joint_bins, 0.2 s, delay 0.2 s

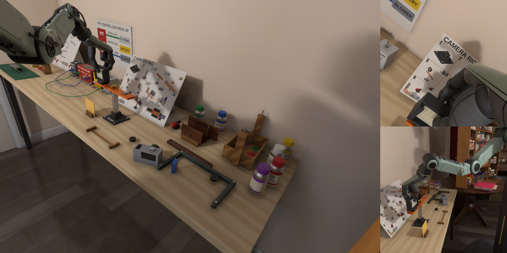R joints -91 52 54 -30 -83 49, 158 763 1039, 3 -3 -100, 78 63 1, 18, tips 20 37 148, 31 74 149, 8 74 149, -13 52 68. Torso joints 719. Base. Camera 405 -323 1354, 18 85 -50, 98 -15 11

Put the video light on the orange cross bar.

129 123 143 132 123 119 6 128 128 128 128 128 128 128 128 128 128 128 128 128 128 128 128
